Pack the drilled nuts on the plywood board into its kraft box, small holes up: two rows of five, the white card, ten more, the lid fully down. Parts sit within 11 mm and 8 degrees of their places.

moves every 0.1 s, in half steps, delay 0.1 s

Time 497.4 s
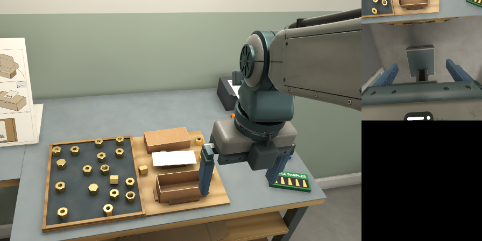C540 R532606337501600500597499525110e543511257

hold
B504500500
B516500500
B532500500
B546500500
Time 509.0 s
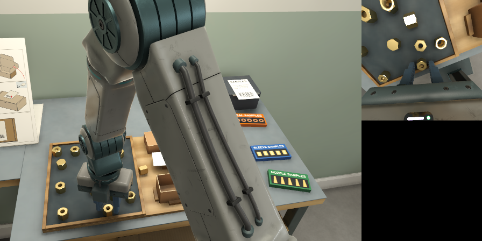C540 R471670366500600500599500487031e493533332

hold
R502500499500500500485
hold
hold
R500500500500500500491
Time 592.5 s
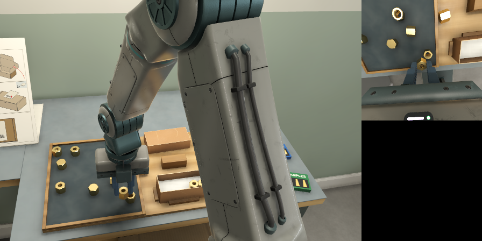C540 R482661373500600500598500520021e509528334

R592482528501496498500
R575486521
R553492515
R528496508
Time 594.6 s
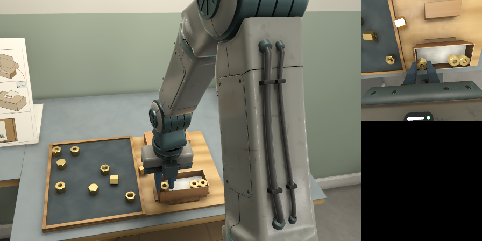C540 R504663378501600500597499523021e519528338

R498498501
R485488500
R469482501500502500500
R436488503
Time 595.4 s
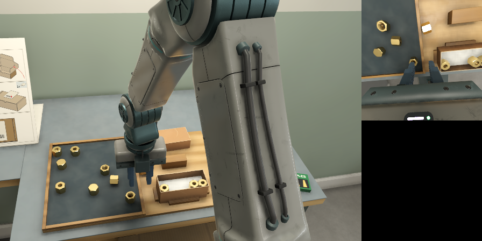C540 R486661379501600500598500521031e510529337

R390510502501504502500
R390508504
R392508503500504500500
R394508501
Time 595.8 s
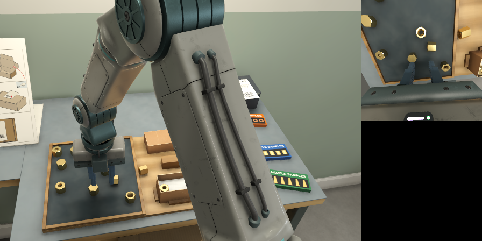C540 R463663380500600500598500518031e497535338

R398508502501502502500
R417506502501502502500
R442506503
R471502500
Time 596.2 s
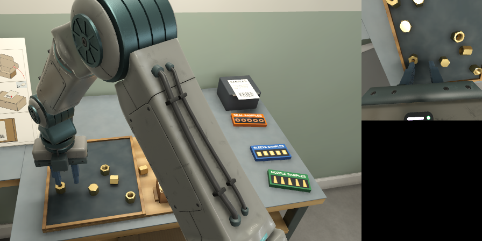C540 R442665381500600500599500517031e486542338

hold
hold
hold
R500512500500502500500
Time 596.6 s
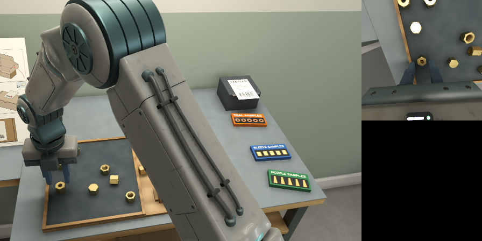C540 R438665381500600500599500516031e483544338

R500524500
R500528500
R501522502
R500512500
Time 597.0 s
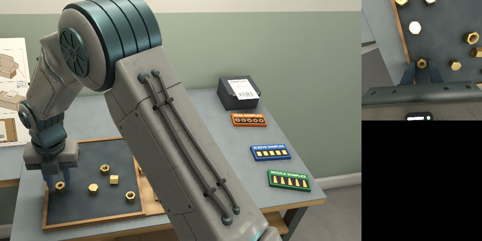C540 R438670381500600500599500515031e482547339

hold
R500500500
hold
R502500499500500500485
hold
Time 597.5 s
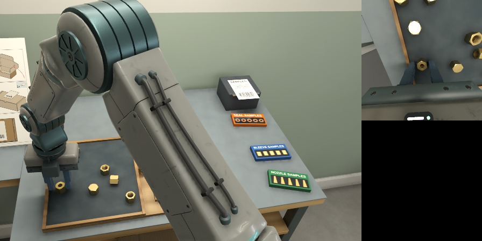C540 R438671381500600500599500516031e482547339

hold
R500500500500500500492
R500496500500500500491
R502476501
R511456501
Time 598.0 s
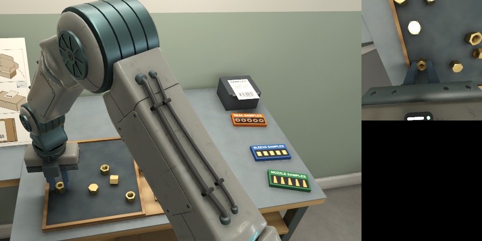C540 R439669381500600500599500516021e482546339

R542450500500498500500e543458491
R575460500
R599474501500498500500
R605486502500498500500
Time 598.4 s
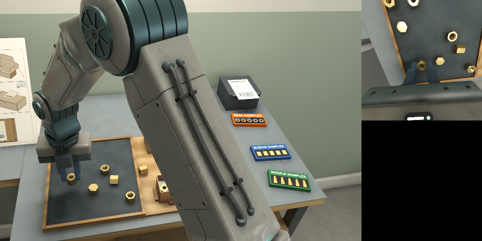C540 R452661381500600501599500517021e493537337

R606492499500496500500
R609494500
R609492500499496498500
R609492500
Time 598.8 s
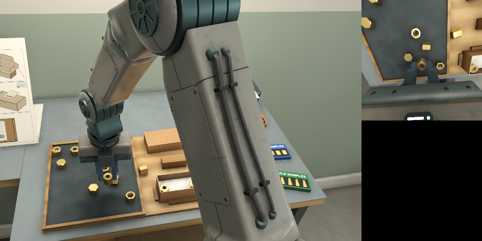C540 R472660381500600501598500519021e502532337

R607492501500496500500
R609494500
R607494501500498500500
R602494500499498498500
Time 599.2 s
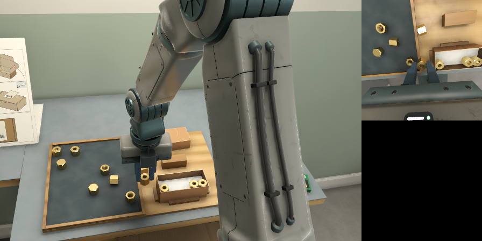C540 R494658380500600500598500521021e515527336

R582494500499498498500
R557496502
R529498500500498500500
hold
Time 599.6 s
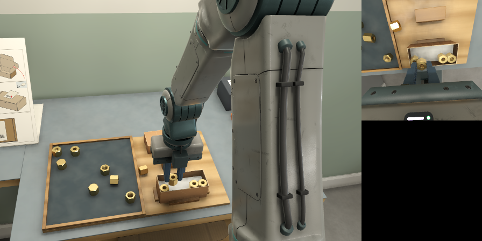C540 R510657380500600500597500523021e524524334

hold
hold
R500510500
R500518500
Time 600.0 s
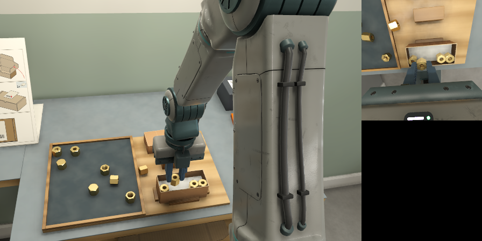C540 R510657380500600500597500523021e524524334

R500524500
R498522499
R499520496
R497516497
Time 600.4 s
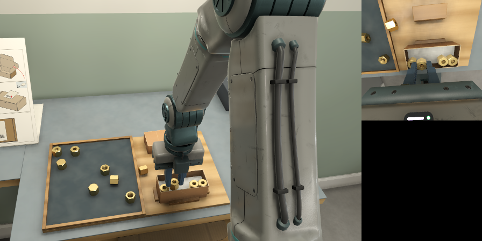C540 R509663380500600500597500523021e523527338

R497510497
hold
hold
hold
R502498499500500500510
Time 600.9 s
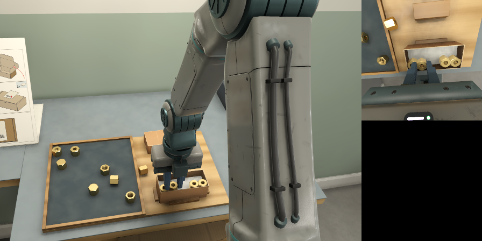C540 R509664380500600500597500523021e523528339

hold
R500500500
hold
R493494504500502500500
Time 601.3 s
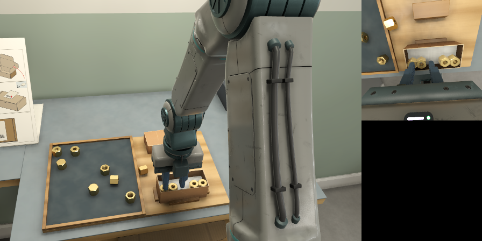C540 R509664380500600500597500523031e523528339

R482484510500504500500
R458482519500508500500
R429494534500514500500
R406504543500516500500
